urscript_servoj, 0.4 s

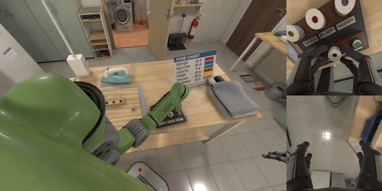R joints 29 -7 84 39 111 158 27, 468 -413 205, 0 1 -100, 58 81 1, 126, tips 18 -74 147, 18 74 147, -18 74 147, -18 -74 147. L joints -10 -8 58 55 132 132 -105, 508 119 65, 0 0 -100, 39 -92 0, 33, tips 18 24 147, 18 -25 147, -18 -24 146, -18 25 147. Torso joints 821. Base. Head 37 53. Camera 93 44 774, 48 37 -80, 60 -80 0
servoj([0.5129, -0.1139, 1.4647, 0.6846, 1.9447, 2.7640, 0.4795]) # right
rq_move(0) # right
set_thumb([0.018, -0.074, 0.147]) # right
set_index([0.018, 0.074, 0.147]) # right
set_middle([-0.018, 0.074, 0.147]) # right
set_ring([-0.018, -0.074, 0.147]) # right
servoj([-0.1796, -0.1347, 1.0058, 0.9582, 2.2954, 2.3114, -1.8373]) # left
rq_move(189) # left
set_thumb([0.018, 0.024, 0.147]) # left
set_index([0.018, -0.025, 0.147]) # left
set_middle([-0.018, -0.024, 0.146]) # left
set_ring([-0.018, 0.025, 0.147]) # left
set_torso([0.821])
set_base([0.000, 0.000, 0.0000])
set_head([0.6481, 0.9199])

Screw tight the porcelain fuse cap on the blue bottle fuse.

servoj([-0.1800, -0.0801, 0.8711, 1.0806, 2.2451, 2.3852, -1.0239]) # left
rq_move(188) # left
set_index([0.018, -0.024, 0.146]) # left
set_base([0.000, 0.000, 0.0003])
set_head([0.6469, 0.9199])
